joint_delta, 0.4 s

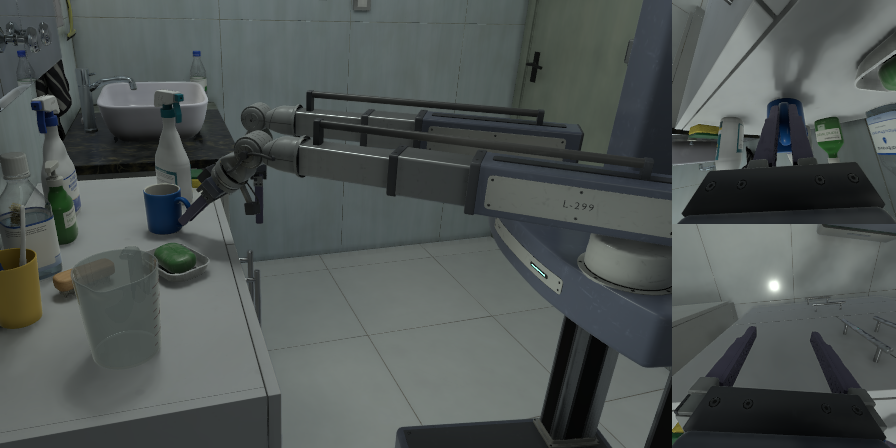R joints 23 97 137 0 -90 -23, 636 -414 823, 0 0 -100, 0 100 0, 80. L joints -28 113 151 1 -46 -2, 783 -223 891, 61 -34 -72, 49 87 0, 13. Torso joints 573. Camera 612 869 1350, -12 -91 -40, -99 12 3

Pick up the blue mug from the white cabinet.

L506484484539626465487
